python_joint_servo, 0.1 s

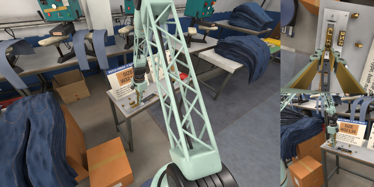R joints 14 49 113 0 18 68, 713 -170 877, 0 0 -100, 99 15 0, 15. Torso joints 225. Camera 53 171 1660, 65 -34 -68, -47 -88 0
arm.servo_j([0.242, 0.848, 1.979, -0.008, 0.317, 1.181])
arm.gripper.move(0.015)
torso.move(0.225)

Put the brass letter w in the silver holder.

arm.servo_j([0.239, 0.849, 1.981, -0.009, 0.315, 1.185])
arm.gripper.move(0.000)
